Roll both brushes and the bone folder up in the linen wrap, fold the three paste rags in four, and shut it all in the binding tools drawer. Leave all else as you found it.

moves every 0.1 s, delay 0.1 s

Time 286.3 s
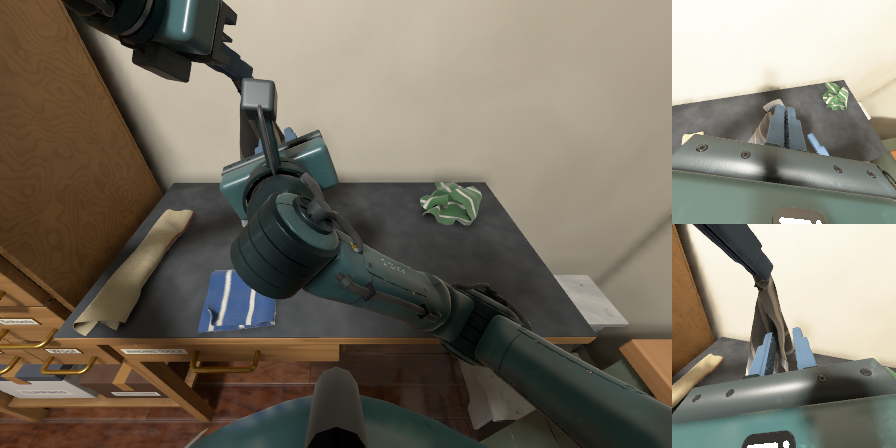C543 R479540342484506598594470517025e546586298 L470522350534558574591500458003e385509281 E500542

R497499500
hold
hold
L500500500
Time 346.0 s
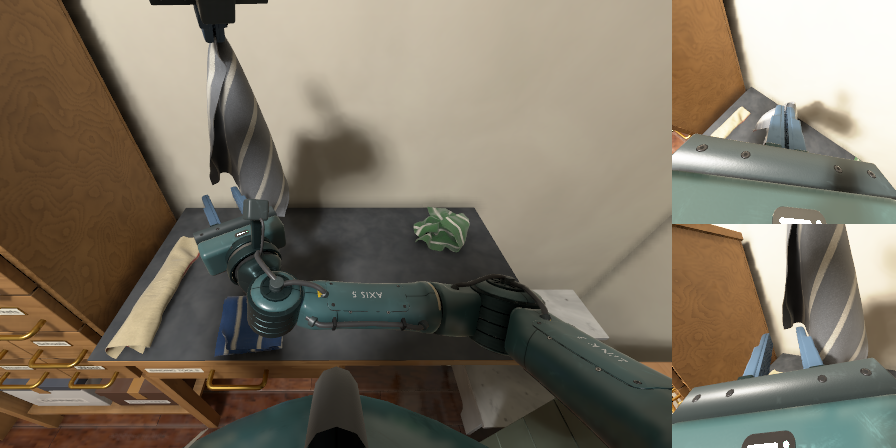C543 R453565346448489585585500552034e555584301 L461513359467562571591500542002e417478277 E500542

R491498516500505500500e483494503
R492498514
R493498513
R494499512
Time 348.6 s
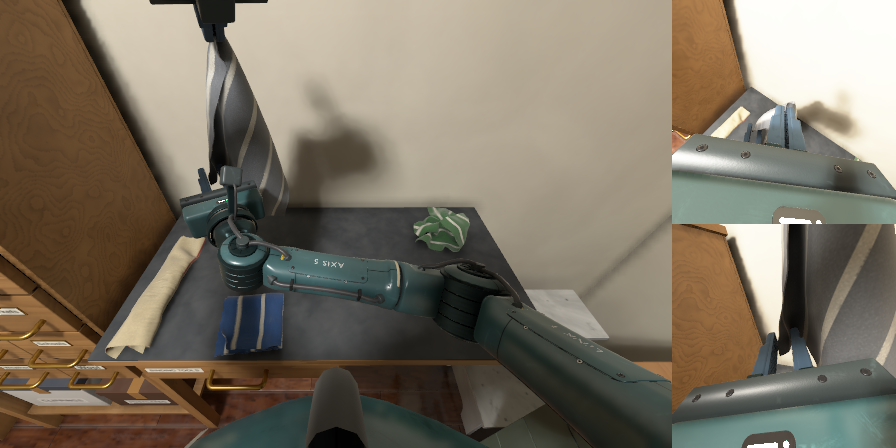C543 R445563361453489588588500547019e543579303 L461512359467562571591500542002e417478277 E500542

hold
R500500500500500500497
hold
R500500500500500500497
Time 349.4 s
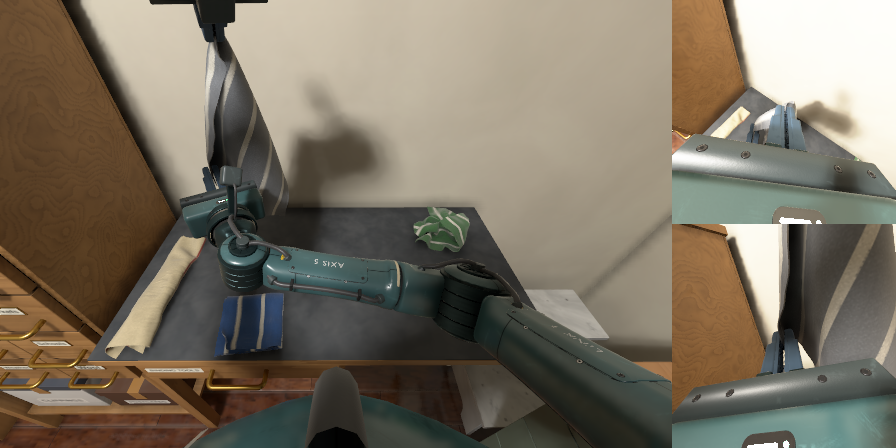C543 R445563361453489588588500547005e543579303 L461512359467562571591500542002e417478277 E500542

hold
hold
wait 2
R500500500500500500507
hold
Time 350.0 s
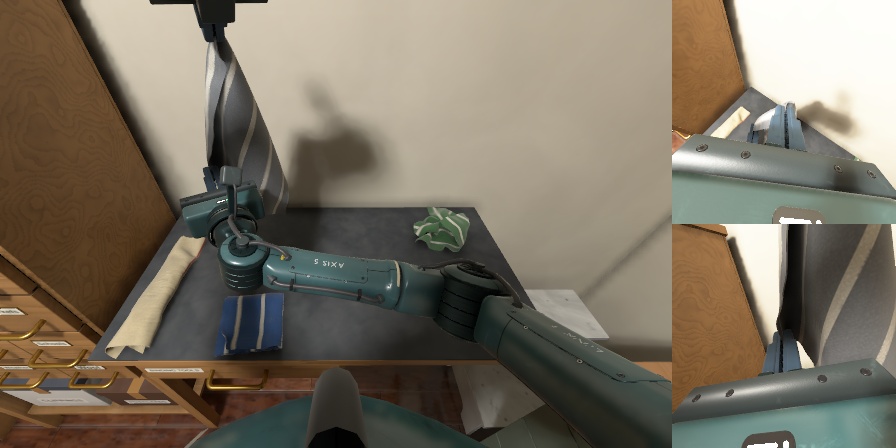C543 R445563361453489588588500547002e543579303 L461512359467562571591500542002e417478277 E500542

hold
R510499495497498498500e514495505 L500502498498499495500
R520499489494495495500 L499505497496499491500
R525498487492493494500 L499506496495498489500
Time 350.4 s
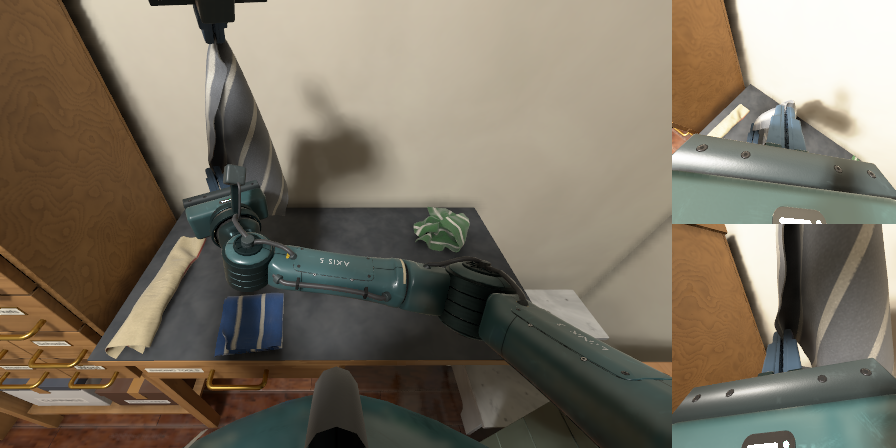C543 R447563359451493587587500549002e545579303 L461513359469564570590497543002e417478277 E500542

R524498487492493494500 L500506496494498489500
R524497487493493494500 L500505496494498489500
R524498486493493494500e533486505 L500506496494499489500
R524498486492494495500e533483505 L500506496495498488500
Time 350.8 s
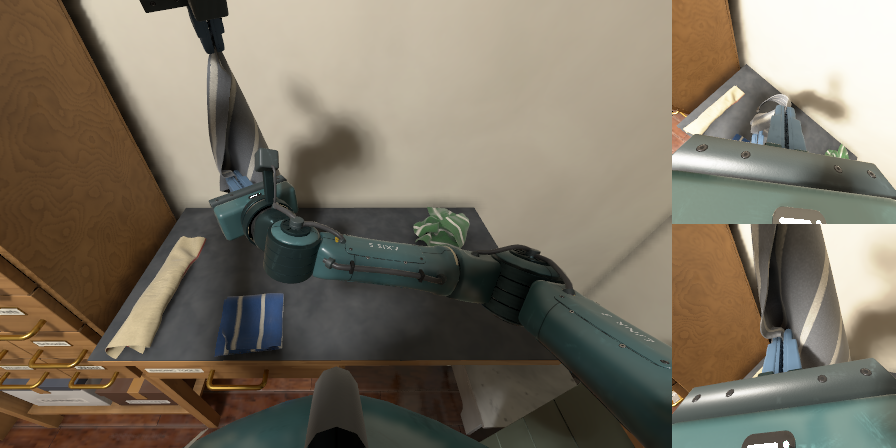C543 R457562353443507582582498558002e560575306 L461515357478574564588487546002e412480278 E500542

R524498486492494494500 L499505496495498488500
R525498487492493494500 L499505496495498489500
R525498487492493494500 L500505496495499489500
R525498486492493494500 L501506496494498489500
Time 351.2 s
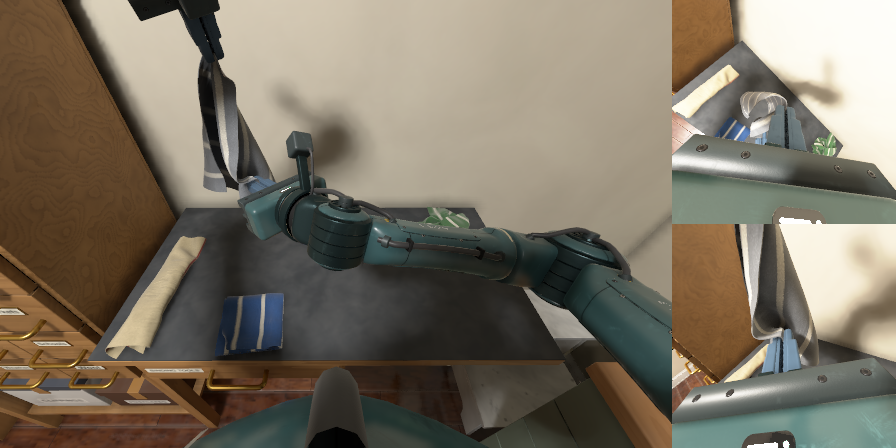C543 R468561347436521574576499565002e574568307 L460518355490581558584476549002e407483279 E500542

R524498486492493494500 L501506495494498489500
R526497489492492492500 L504507493493494490500
R528497491493490489500e535464494 L509510490492490490500
R530496492493489488500e535460491 L512511488490488491500
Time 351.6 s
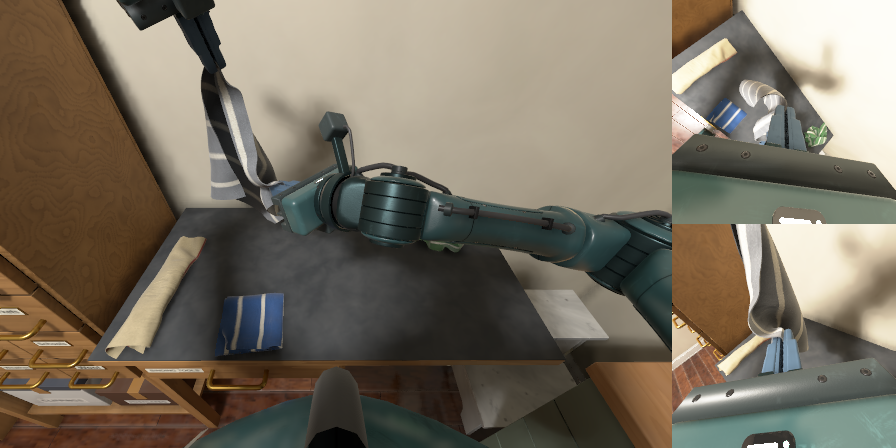C543 R479560342432535564568499573002e587560306 L462521353500587549576468557002e404486279 E500542

R531496492492489488500e531463488 L512511488490488491500
R530496491492489488500e528468486 L511511488490488490500
R530496491492489488500e525472485 L511512488490488490500
R530496491492490488500e521476485 L512511488490488491500e502500503
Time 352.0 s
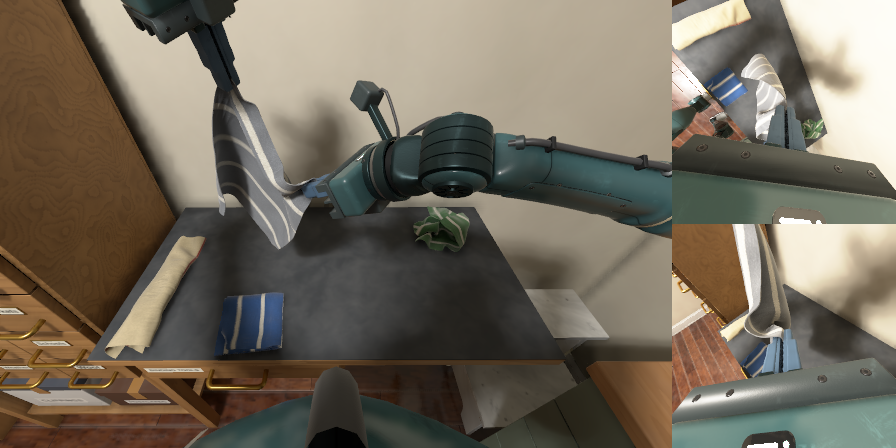C543 R491558338431553549556496583002e601544301 L466525348505593536560468574002e406487281 E500542

R531496491492490488500 L513511488490488491500e503500503
R532496491492489488500 L513511488490488491500e502501503
R531495491493489488500 L512511488490488490500
R531495491493489488500 L512511488490488490500
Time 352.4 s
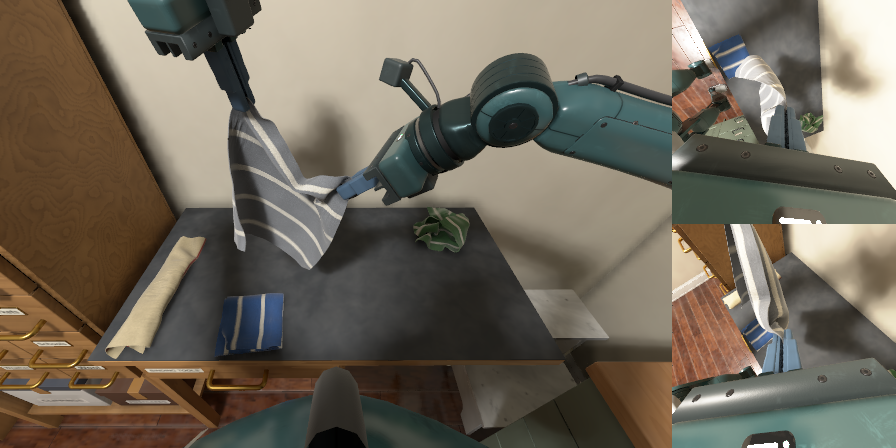C543 R504556335435569532542497591002e608536295 L472530343512596524542473587002e407487283 E500542

R531495491493489488500 L512511488490488491500
R531495491494489487500 L514514486491489491500
R531495492496489486500 L515517484491491491500
R530495492497489485500 L515519483492492491500
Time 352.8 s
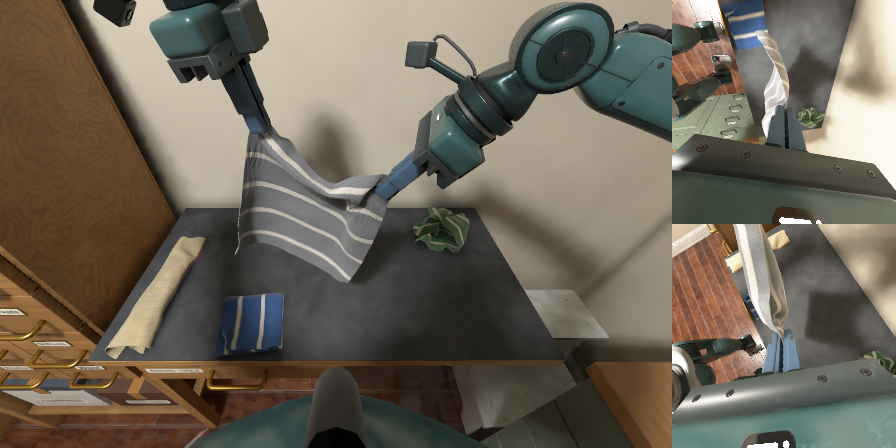C543 R517554331445582517527499596002e612533291 L477535337522597513524481595002e406489284 E500542

R530494492498489485500 L515519484492491492500
R531494492498490486500 L515519484492491492500
R531494493498490486500 L515519483491491491500
R531494494497489485500 L515519483491491491500e495506501
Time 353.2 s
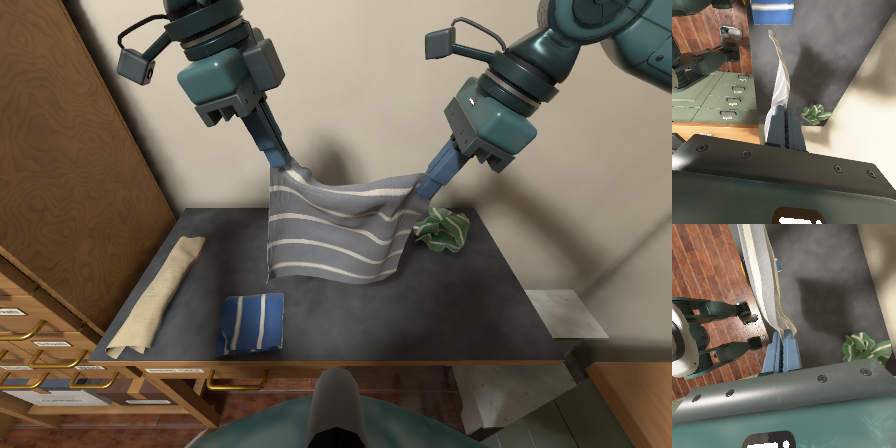C543 R530552327461592507512498599002e612529290 L484544330532594505510491599002e403492286 E500542

R528493494497490486500e499487498 L514518485492492492500
R518496496499494491500e500491498 L510511491495495495500
L504504496
R501501500
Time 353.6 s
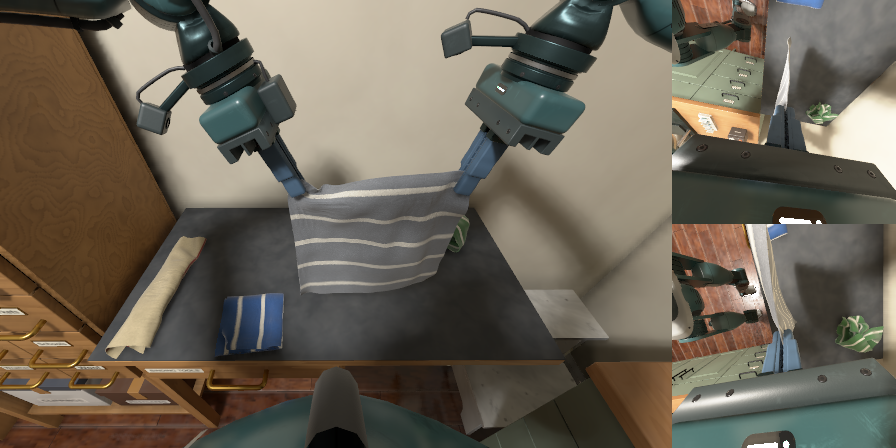C543 R540549325476597501500499600002e612525289 L489549325541591500499500600002e402494287 E500542

R500500500
hold
hold
hold
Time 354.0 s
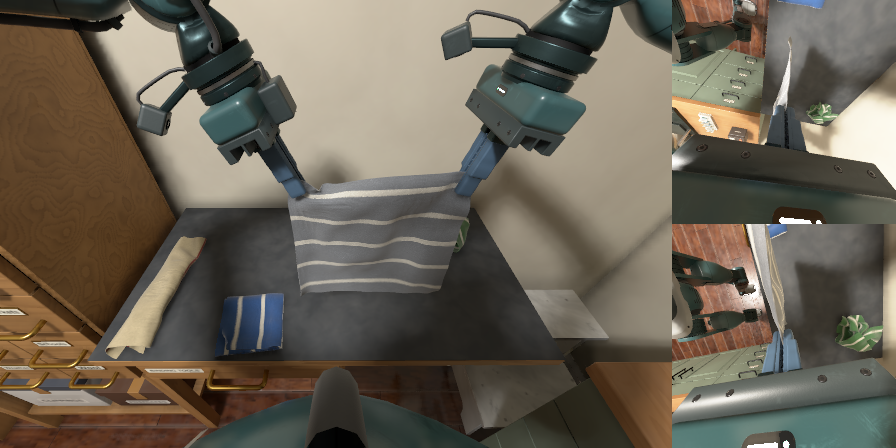C543 R540550325476597501500499600002e612525289 L488549325541591500500500600002e402494287 E500542

hold
hold
hold
hold
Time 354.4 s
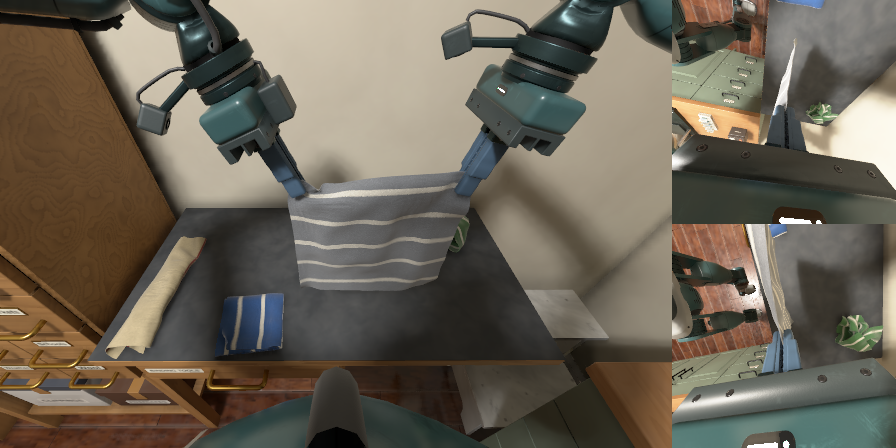C543 R540549325476597501500499600002e612525289 L488549325541591500500500600002e402494287 E500542

hold
hold
hold
hold
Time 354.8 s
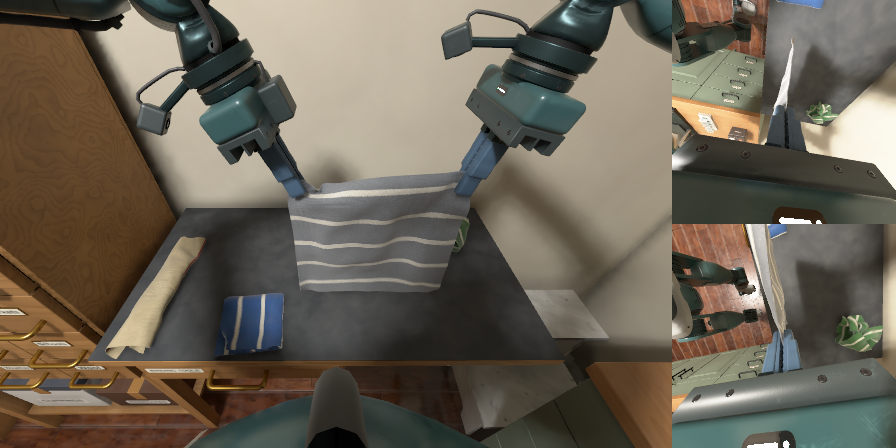C543 R540549325476597501500499600002e612525289 L488549325541591500500500600002e402494287 E500542

hold
hold
hold
hold
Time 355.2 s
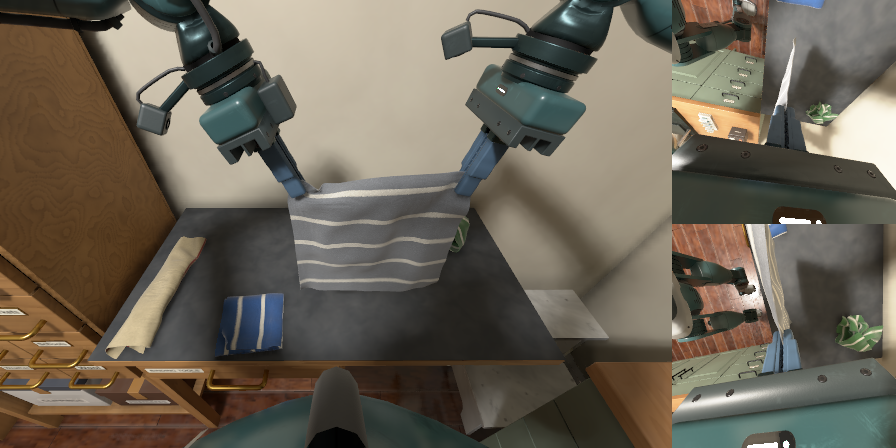C543 R540549325476597501500499600002e612525289 L488549325541591500500500600002e402494287 E500542

hold
hold
hold
hold
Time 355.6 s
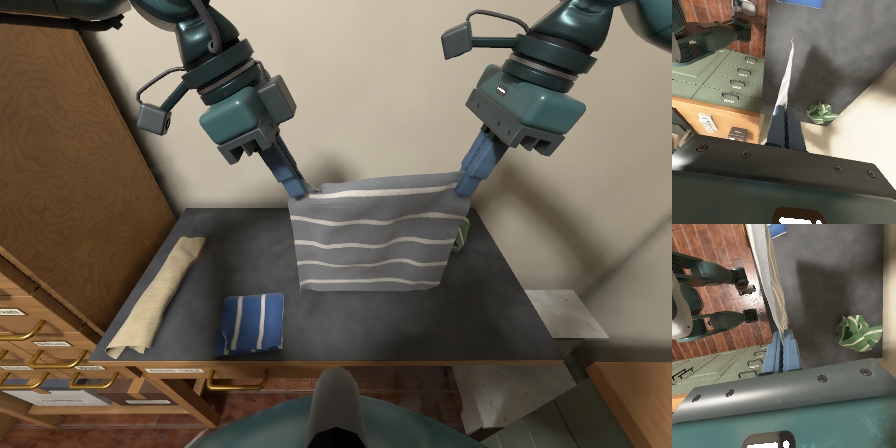C543 R540549325476597501500499600002e612525289 L488549325541591500500500600002e402494287 E500542

hold
R500501498 L500501498
R501506489 L499506488500500502500
R501510478500500501500 L499510478501500503500
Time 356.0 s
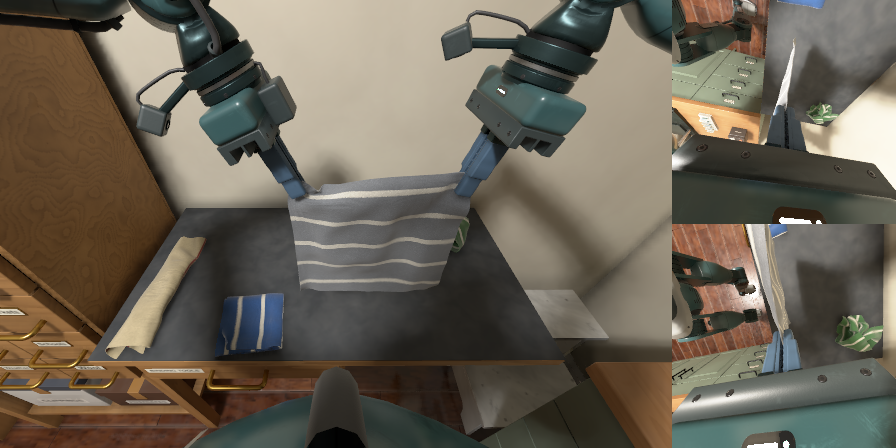C543 R540550324476597501500499600002e612525289 L488550324541591500500500600002e402494286 E500542

R502512471 L499512471500500503500
R502513470499500502500 L499513470500500503500
R502514471 L499514471500500504500
R502513471 L499513471500500504500e502491491
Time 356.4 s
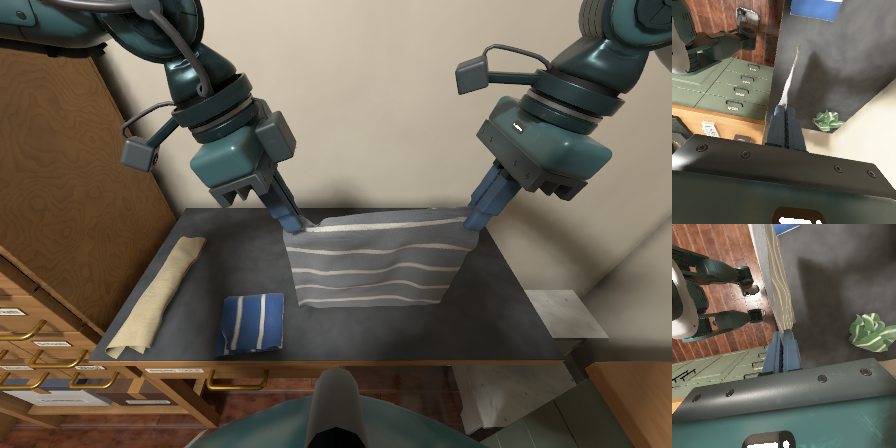C543 R540555313474597501501500600002e617528284 L488555313536593501500500600002e400493283 E500542

R502513470500499501500 L499513470499500504500e503490491
R501514472 L498514472499500504500
R501518481500500501500 L499518481
R501522491 L499522491
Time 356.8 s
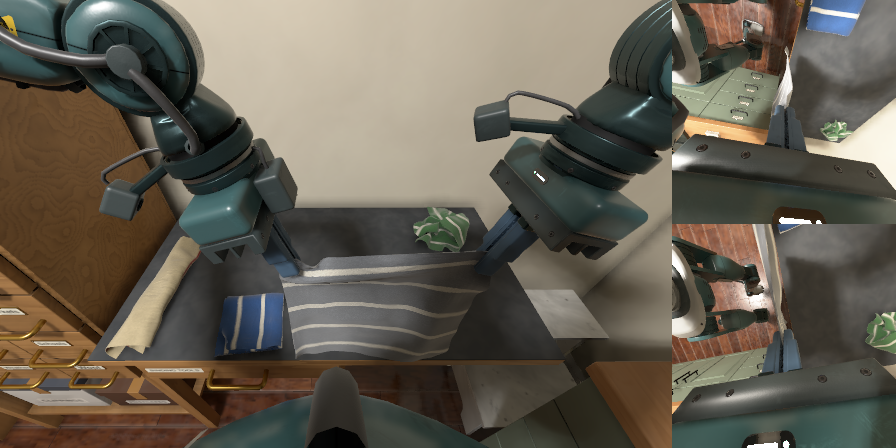C543 R541561301473596501500499600002e622531278 L487561301531595500500500600002e401489280 E500542

R501525496e505506492 L499525496
R500525497 L500525497
R500524497 L500525496
R501525497 L500525496
